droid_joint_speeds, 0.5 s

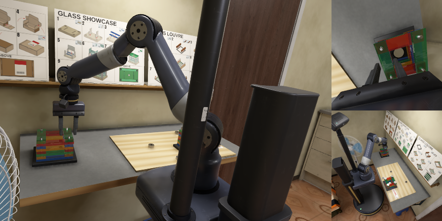R joints -40 45 72 0 62 44, 464 334 102, 0 0 -100, 8 100 0, 39. Torso joints 526. Base. Camera -428 488 463, 80 -54 -26, -52 -84 14

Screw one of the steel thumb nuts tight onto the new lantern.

[0.15, -0.25, 0.28, 0.00, -0.04, -0.60, 0.61, 0.000, 0.000, 0.000, 0.000]
